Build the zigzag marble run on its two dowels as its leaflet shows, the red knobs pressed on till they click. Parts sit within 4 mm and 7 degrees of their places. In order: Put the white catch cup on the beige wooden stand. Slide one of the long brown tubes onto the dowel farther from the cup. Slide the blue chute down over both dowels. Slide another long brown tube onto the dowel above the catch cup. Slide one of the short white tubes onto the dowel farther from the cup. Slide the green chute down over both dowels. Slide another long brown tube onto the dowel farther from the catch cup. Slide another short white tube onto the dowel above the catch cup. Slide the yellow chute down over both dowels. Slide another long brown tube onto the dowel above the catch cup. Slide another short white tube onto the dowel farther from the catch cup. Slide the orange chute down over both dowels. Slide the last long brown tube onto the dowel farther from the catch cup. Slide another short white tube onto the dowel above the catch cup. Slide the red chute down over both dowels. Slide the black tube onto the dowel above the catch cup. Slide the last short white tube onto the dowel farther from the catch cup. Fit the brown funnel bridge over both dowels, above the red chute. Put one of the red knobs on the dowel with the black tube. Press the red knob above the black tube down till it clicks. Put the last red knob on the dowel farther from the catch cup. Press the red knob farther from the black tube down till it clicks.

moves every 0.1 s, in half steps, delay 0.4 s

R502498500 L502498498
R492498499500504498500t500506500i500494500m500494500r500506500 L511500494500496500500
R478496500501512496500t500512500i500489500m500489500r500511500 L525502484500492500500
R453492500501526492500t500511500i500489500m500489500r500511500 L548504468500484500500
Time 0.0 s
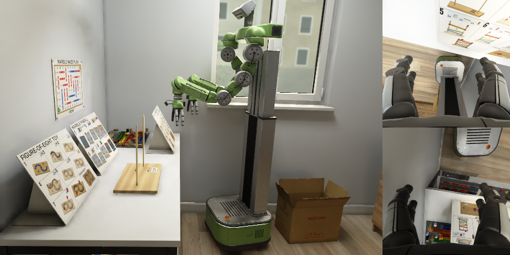C513 R506594818500600500524500403126t518426647i518574647m482574647r482426647e579548798 L480594709500600500476500597126t518574647i518426647m482426647r482574647e555551706

R429486500502540488500t500509499i500490499m500490499r500510499 L570506449500474500500
R413480497500548488500t500506500i500489500m500489500r500511500 L588510436500466500500
R412474495500552488500t500505500i500489500m500489500r500511500 L595512431500464500500
R416468494498556487500t500505500i500488500m500488500r500512500 L599512430500464498500
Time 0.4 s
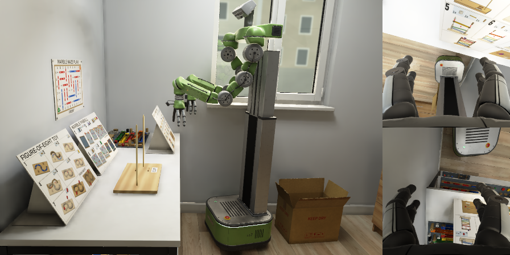C513 R503593818503600500518500402114t518435647i518565647m482565647r482435647e576547799 L483594706500600500472500596126t518574647i518426647m482426647r482574647e557552705

R424464491498556489500t500507500i500489500m500489500r500511500 L599512430500462498500
R433460491497556493500t500508500i500489500m500489500r500511500 L600512428498462498500
R439454488497556495500t500508500i500488500m500488500r500512500 L601514428498462498500
R443448486497556495500t500509500i500489500m500489500r500511500 L601512428498462498500
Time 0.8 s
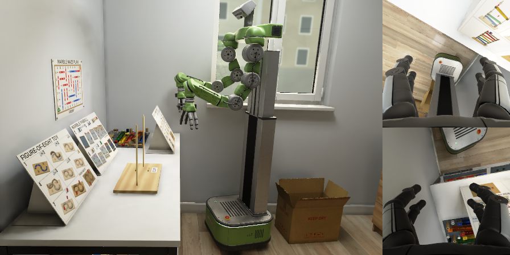C513 R485589818513599498482500402093t518444647i518552647m482552647r482448647e555540803 L501596693499600500450499587126t518574647i518426647m482426647r482574647e572557702

R450446485496556497500t500509500i500495500m500495500r500505500 L601512430498464498500
R454442484496558499500t500509500i500496500m500496500r500504500 L599514430498464498500
R460440485496558497500t500502500i500498500m500498500r500502500 L599514430498462498500
R462438483496556497500t500509499i500484497m500484497r500516497e475458504 L599512428498462498500
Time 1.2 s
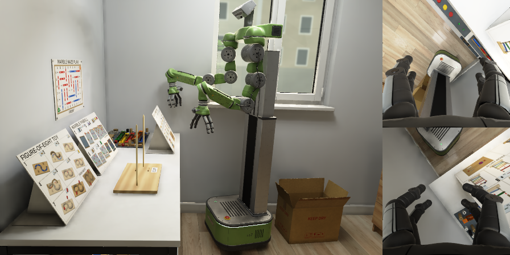C513 R470581815516598489444500417069t518453647i518538647m482538647r482462647e537528807 L522598678499600501428499570126t518574647i518426647m482426647r482574647e590560702

R465436482498556500500t500503500i500499500m500499500r500501500e481464503 L601512428498462498500
R468434482498558500500i500501500m500501500r500499500e486468502 L599512432498464498500
R470430483496558499500t500501500i500507501m500507501r500493501e488472502 L595512433498466498500
R470430483496556501500e488476502 L578510444498472498500
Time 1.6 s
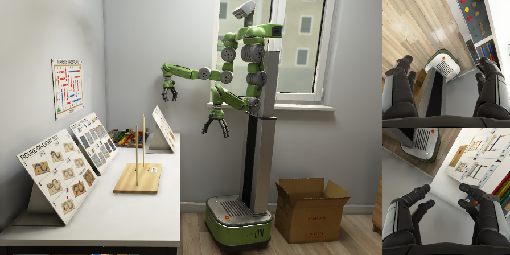C513 R460568812513597481415501447055t518462647i518533647m482533647r482467647e529516809 L542601664499600501412499548126t518574647i518426647m482426647r482574647e601561707

R470428485496556501500e490476500 L555506461498480498500
R472426487494558501500e488478500 L530502477498488498500
R471426489494558501500e490476500 L514502490
R469426489491556503500e490478500
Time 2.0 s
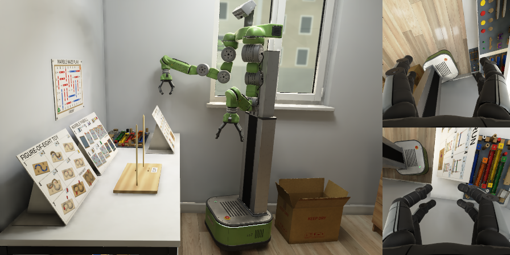C513 R453554808504597476401501486050t518466647i518531646m482531646r482469646e525509809 L562603650499600501403499524126t518574647i518426647m482426647r482574647e602560713

R469426491491556505500e490478500
R468428495491556505500e492478501
R468428497489556506500e492484501
R468428499488554510500e492490501
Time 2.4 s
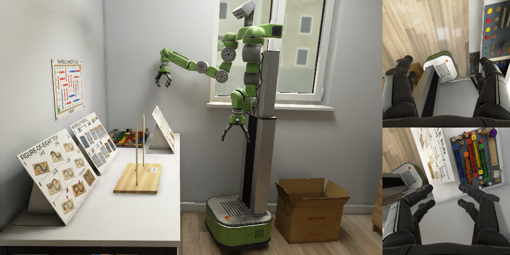C513 R446539805492596473404500528050t518467646i518533647m482533647r482467647e523504809 L567604646500600500401500517126t518574647i518426647m482426647r482574647e600561713

R465430500487554514500e496492501
R465430502487554518500e500494498
R467430505486552520500e503500496 Le500500498
R468430507488550524500e499514496 Le500498498
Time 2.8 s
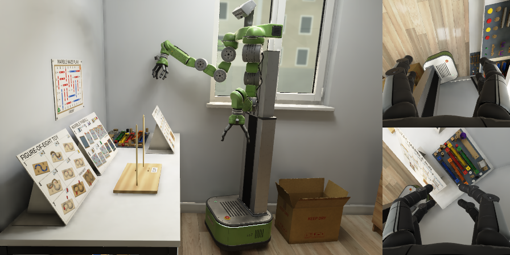C513 R438524804477593472423501564050t518467646i518533647m482533647r482467647e521499809 L567604646500600500402500517126t518574647i518426647m482426647r482574647e600561713

R473430506489548529500e499524492 Le500496500
R479432505491548531500
R484430501492546533500
R492428499494544535500e506528477 Le500498500
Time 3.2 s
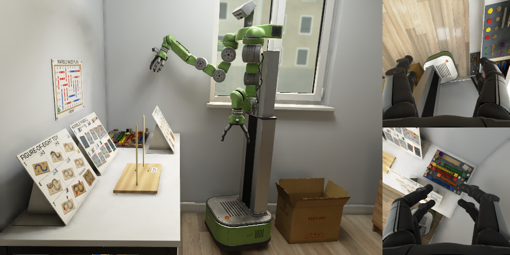C513 R429509805456586476453500588050t518467646i518533647m482533647r482467647e521498809 L567604646500600500402500517126t518574647i518426647m482426647r482574647e600561713

R501428494498540534500e501534472 Le500496500
R507440493499534530500
R509456495500524522500
R507476497500514512500
